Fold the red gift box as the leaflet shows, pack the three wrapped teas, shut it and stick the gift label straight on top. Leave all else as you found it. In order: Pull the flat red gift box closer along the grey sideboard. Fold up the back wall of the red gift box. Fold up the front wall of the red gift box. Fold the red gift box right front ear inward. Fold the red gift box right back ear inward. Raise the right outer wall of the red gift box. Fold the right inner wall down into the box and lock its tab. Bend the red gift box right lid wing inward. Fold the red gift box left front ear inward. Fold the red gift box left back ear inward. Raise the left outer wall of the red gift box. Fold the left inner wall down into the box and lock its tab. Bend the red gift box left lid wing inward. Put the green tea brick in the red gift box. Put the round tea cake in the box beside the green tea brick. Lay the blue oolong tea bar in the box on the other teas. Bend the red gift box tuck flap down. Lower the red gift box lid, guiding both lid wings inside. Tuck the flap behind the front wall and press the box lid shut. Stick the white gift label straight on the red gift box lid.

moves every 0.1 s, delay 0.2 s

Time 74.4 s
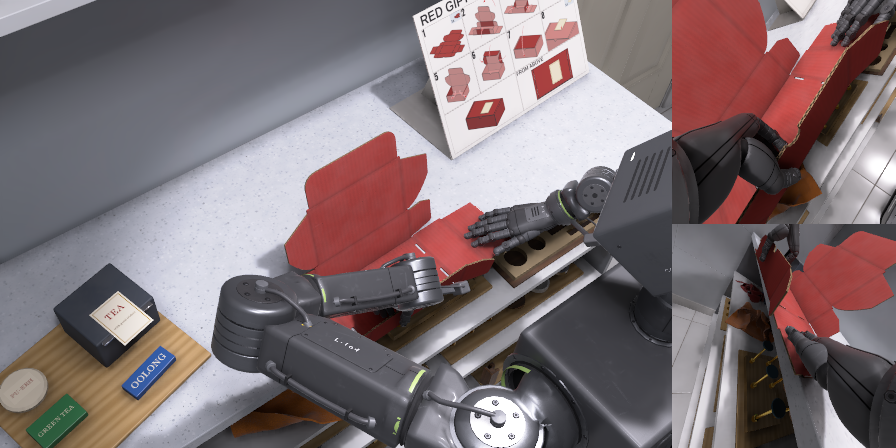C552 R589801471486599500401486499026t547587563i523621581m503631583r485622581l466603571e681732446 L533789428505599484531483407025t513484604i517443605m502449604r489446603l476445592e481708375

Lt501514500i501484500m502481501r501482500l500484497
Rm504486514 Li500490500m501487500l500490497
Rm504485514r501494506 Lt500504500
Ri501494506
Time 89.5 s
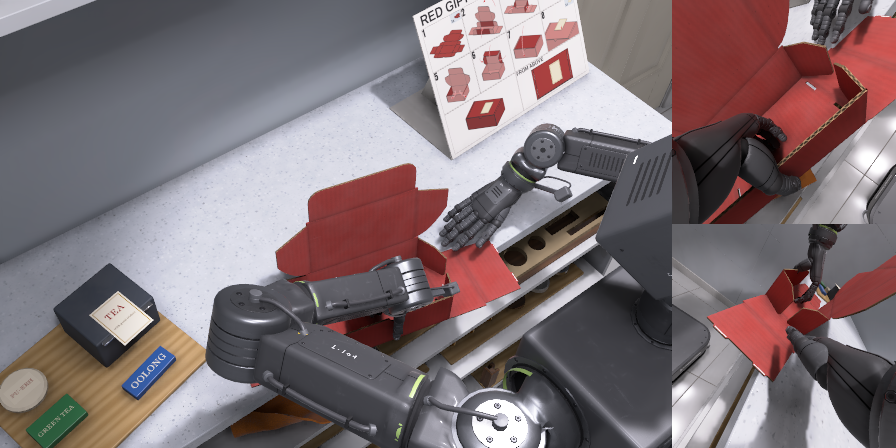C552 R576793473500600500412500453024t546587562i522618584m503629586r485622582l467603571e661739456 L530790424510597478535476409048t509486605i519424604m504425604r490426603l477425591e480707372

R530501446499518504500 Lt500501500m500499500
R529502438498518505500 Li500498500m500498500r500499500l500499500
R522504434497516507500 Lt501500500i500497500m500497500r500497500
R515506432497514508500 Lt501500500i500496500m500496500r500496500l500498499
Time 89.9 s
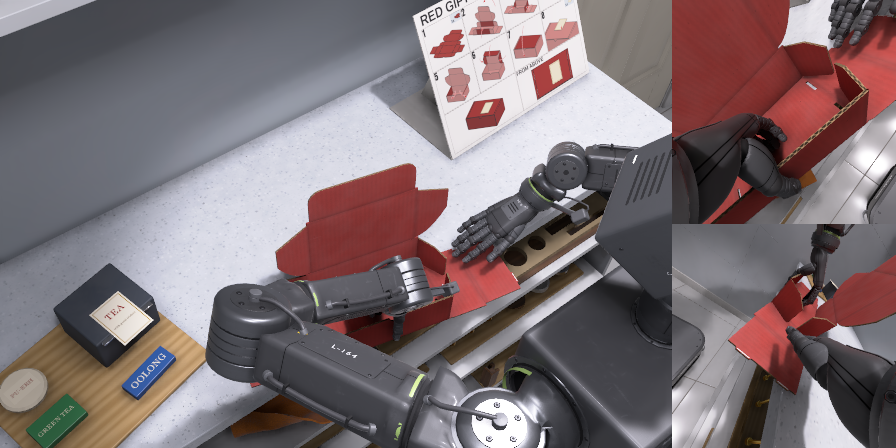C552 R584793460497600500405497468024t546587562i522619584m503629586r485622582l467603571e675734450 L530790424510597478535476410051t507489605i519425603m504426603r490426603l477425591e480707372

R510508431497513510500i500500499 Lt502503500i500493500m500493500r500495500l500496498
R506509431497512510500 Lt504514500i499490501m500485501r500491499l500492496
R497509434498511510500 Lt506515499i498487501m499484501r500489499l500494498
R486508440498510508500i500503496 Lt507514499m499483501r500488499l500498500
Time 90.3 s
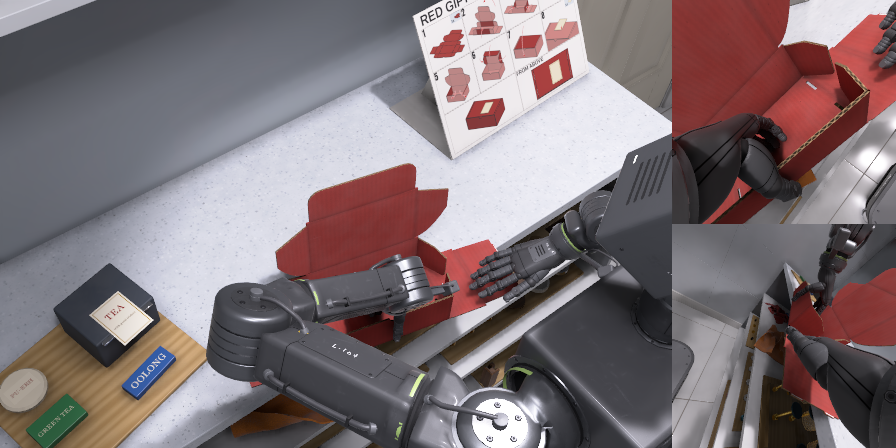C552 R588796438487599499402487484023t546587562i522617586m503629586r485622582l467603571e685730443 L530790424510597477536475410057t508494605i519425603m504424603r490423603l477420589e480707372

R471507454499508506500 L499507500t506508499m499484501r500495500
R459507469499506503500 L498507500i499486498m500484500r500501500
R458506487500504501500 Lt502500500i499486497m500483499r500505500
R464506501 L498508502t499494502i500498500m500498501r500505500l500502501
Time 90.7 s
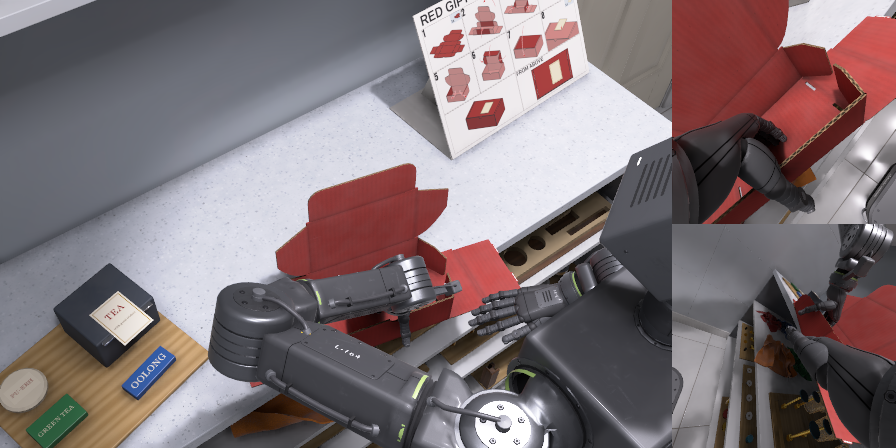C552 R581798421479598499402479494023t546587562i522618585m503629586r485622582l467603571e685744431 L530789424510597477536475410077t515509604i517420606m503419605r490413602l477418589e480707372

R480504512500499500500 L501507505497498499500t498488502i500509501m500502500r500509500l500505502
R494502519500496500500 L504507508497495499500i501509501
R504501522500494500500 L507507511497493499500t499489502i501505500
R508500525500493500500 L510507512497493499500i501504499
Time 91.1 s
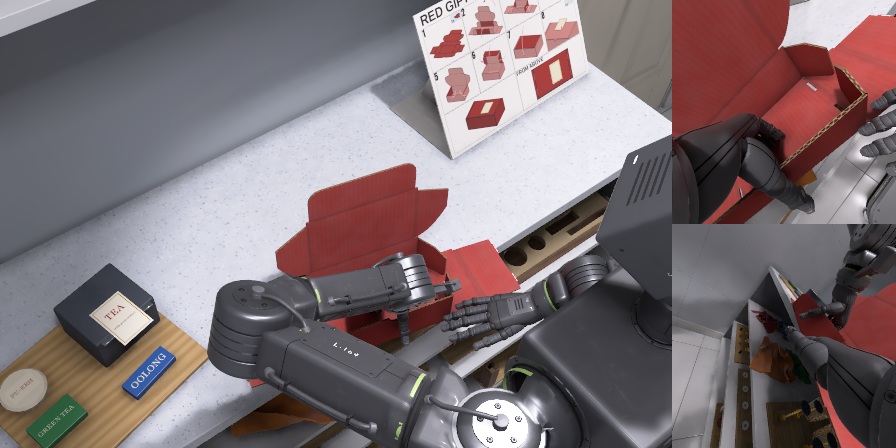C552 R573799422480598499402480494024t546587562i522618585m503629586r485622582l467603571e678752431 L530790425510597477538475411071t513504605i517419606m503422605r490422602l477422591e480707373

R509500525500493500500 L511507512497493499500
R509500525500493500500 L511507512497493499500
R509500524499493500500 L510507512496493499500i501506501m500501500
R509500525499493500500 L510507512496493499500
